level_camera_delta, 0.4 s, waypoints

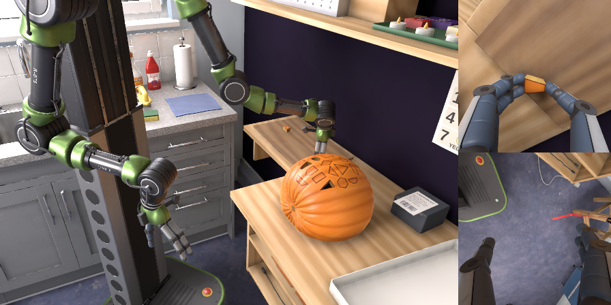R -177 711 673, 24 95 -20, 77 -31 -56, 126, tips 0 -75 146, 12 74 147, -12 74 147. L 369 744 1199, 0 100 0, 37 0 93, 31, tips 0 25 146, 12 -23 147, -12 -23 147. Base. Camera 778, 0 52 86, 100 1 0

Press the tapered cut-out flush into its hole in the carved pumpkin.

Ri500500500m500500500 L501477500500500500484t500490497i500506498m500507498 B500500500
